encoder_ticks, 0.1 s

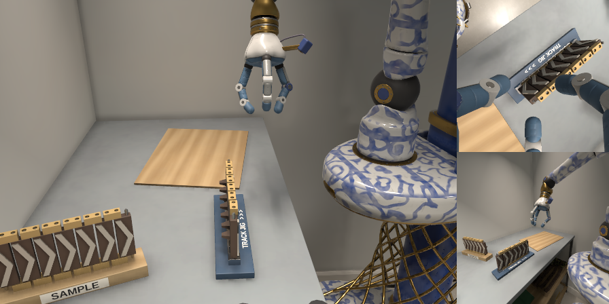R joints 62 -5 52 118 33 67 -41, 413 64 1090, 11 43 -90, 94 24 23, 50, tips 0 -33 146, 28 16 147, -28 17 147. Torso joints 519. Base. Camera 678 843 1375, -21 -88 -43, -97 24 -1
2757,1992,2638,3386,2423,2814,1583,50,0,-33,146,28,16,147,-28,17,147,519,0,0,2048

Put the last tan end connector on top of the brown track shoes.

done
